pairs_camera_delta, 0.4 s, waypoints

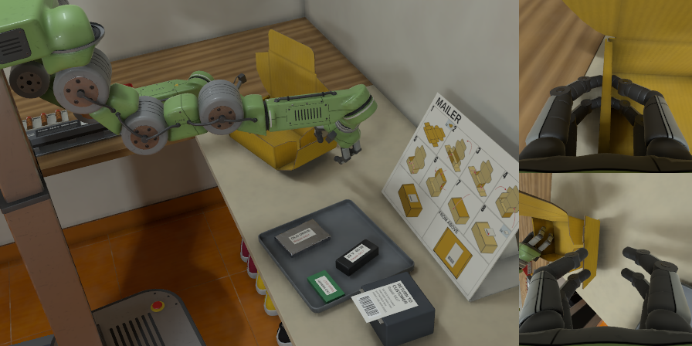R 195 -74 1776, -9 32 94, 64 75 -19, 49, tips 19 -33 146, 18 33 147, -18 33 147, -18 -33 146. L -8 -183 2114, 64 24 73, 61 42 -67, 3, tips 19 11 143, 18 -8 143, -18 -9 143, -18 10 143. Base. Camera 1134, -10 -80 -59

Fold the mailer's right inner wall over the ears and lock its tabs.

R: position x=+8 y=+19 z=+13 rotation rx=+0.8 ry=-0.2 rz=-0.4 grip=-1 thumb thumb_x=+0 thumb_y=+0 thumb_z=+0 index index_x=+0 index_y=+0 index_z=+0 middle middle_x=+0 middle_y=+0 middle_z=+0 ring ring_x=+0 ring_y=+0 ring_z=+0 | L: position x=-1 y=+9 z=+11 rotation rx=+1.4 ry=+0.3 rz=-1.3 grip=-3 thumb thumb_x=+0 thumb_y=-19 thumb_z=-10 index index_x=+0 index_y=+26 index_z=-16 middle middle_x=+0 middle_y=+28 middle_z=-17 ring ring_x=+0 ring_y=-28 ring_z=-17
